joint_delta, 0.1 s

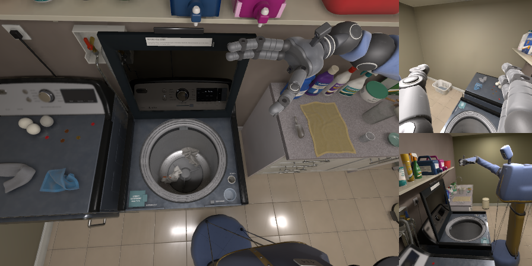R joints 123 46 -111 115 20 41 -155, 598 76 1724, -32 94 -7, 95 32 0, 152, tips 0 -92 177, 15 90 178, -15 90 178. Torso joints 932. Camera 333 261 2060, 39 -10 -92, -14 -99 5

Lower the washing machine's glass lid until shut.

R501508500509479478541484t500512500i500488500m500488500
